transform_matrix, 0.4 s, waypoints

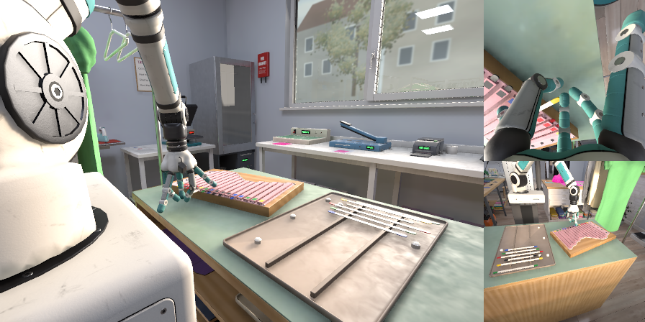R 406 429 39, 4 1 -100, -28 96 0, 16, tips 0 -16 146, 110 -36 132, 10 14 147, -9 13 146, -109 -35 132. Base. Camera 100 -234 299, 62 75 -21, 77 -64 -2
matrix: -0.960 -0.275 0.043 0.406 -0.275 0.961 0.012 0.429 -0.044 0.000 -0.999 0.039; gripper: 0.016; thumb: 0.000 -0.016 0.146; index: 0.110 -0.036 0.132; middle: 0.010 0.014 0.147; ring: -0.009 0.013 0.146; little: -0.109 -0.035 0.132
base: 0.000 0.000 0.000

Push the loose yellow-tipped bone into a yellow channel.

matrix: -0.960 -0.275 0.047 0.458 -0.275 0.961 0.014 0.443 -0.049 0.001 -0.999 0.040; gripper: 0.017; index: 0.113 -0.037 0.129; middle: 0.010 0.013 0.147; little: -0.113 -0.036 0.129
